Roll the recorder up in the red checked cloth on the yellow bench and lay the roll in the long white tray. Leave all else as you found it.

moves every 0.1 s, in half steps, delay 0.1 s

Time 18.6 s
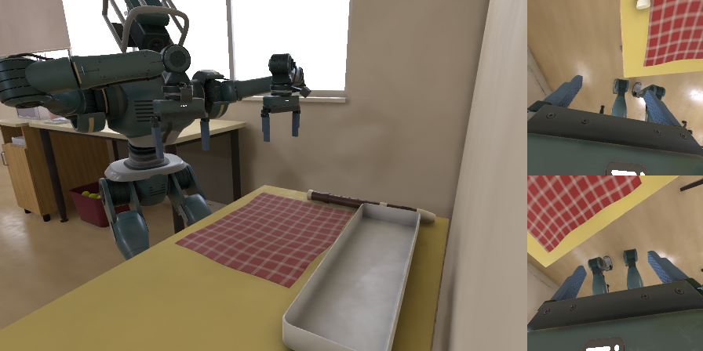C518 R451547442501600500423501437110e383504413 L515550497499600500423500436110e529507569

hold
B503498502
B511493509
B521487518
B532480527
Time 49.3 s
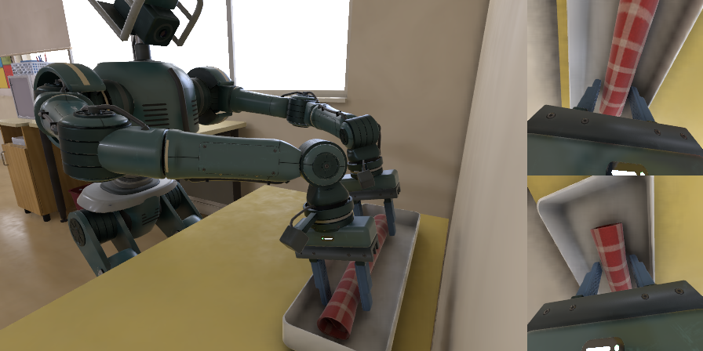C518 R531584349521597488416524548050e445524356 L561585402521597488416524548050e529527481

R492458504 L491458506
R487438508 L487440508
R481434509500502500505 L482434512500500500505
R475432514 L474430516
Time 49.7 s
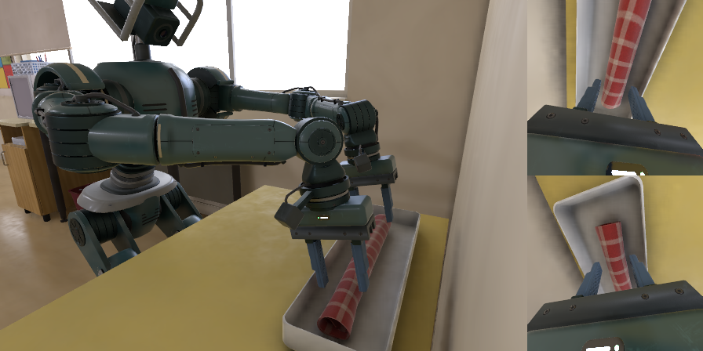C518 R529575350521597488416524548050e443520354 L558576404521597488416524548050e530523483

R464432519500500500513 L464434519500500500512
R454436526 L455438525
R449444530500500500506 L449444530500500500507
R454456526 L453456528
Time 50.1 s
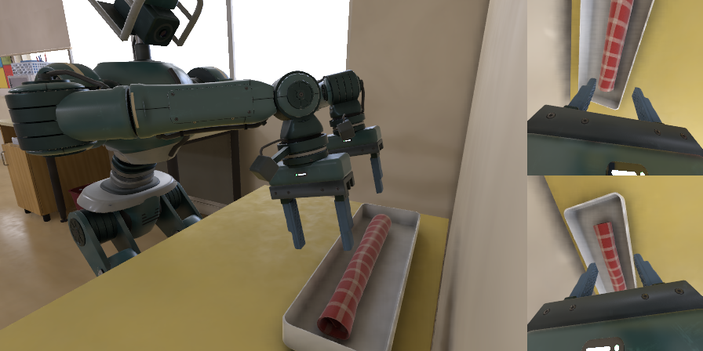C518 R520560356521597488416524548070e435513349 L549560409521597488416524548070e533517490

R466468520 L466468520
R483484510 L482484512
R493494503
hold
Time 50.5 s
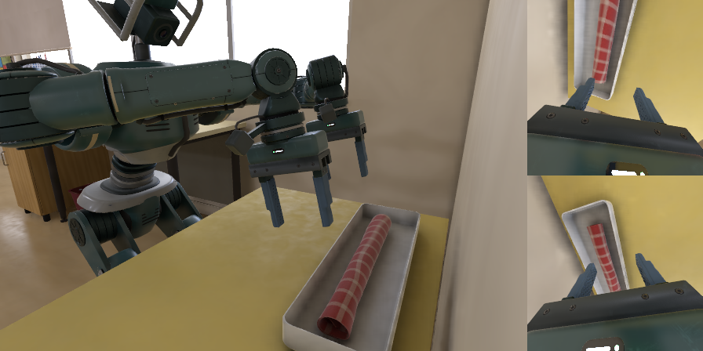C518 R515555358521597488416524548070e431511347 L544556412521597488416524548070e534515492

hold
hold
hold
hold
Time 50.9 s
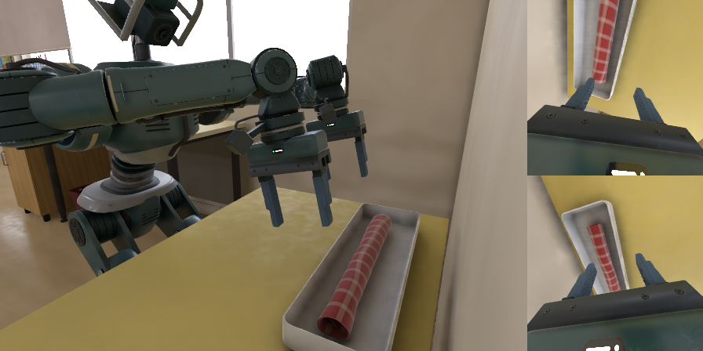C518 R515555358521597488416524548070e431511347 L544556412521597488416524548070e534515492

hold
hold
hold
hold
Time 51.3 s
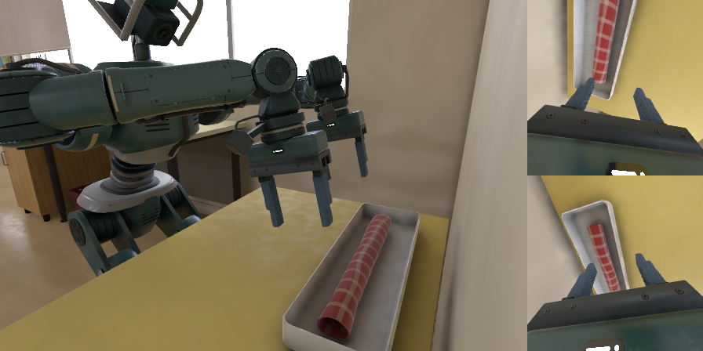C518 R515555358521597488416524548070e431511347 L544556412521597488416524548070e534515492

done
